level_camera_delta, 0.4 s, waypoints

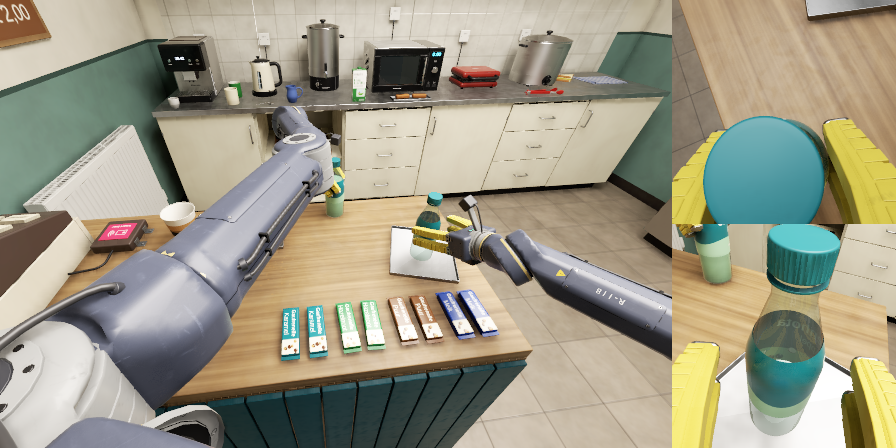R 251 482 569, -36 42 83, 92 0 40, 88. L 3 488 787, 56 82 -11, -19 0 -98, 57. Camera 596, 0 63 77, 100 0 0

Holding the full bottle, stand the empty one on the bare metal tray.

R528459435500500500499 L500501500499500500531
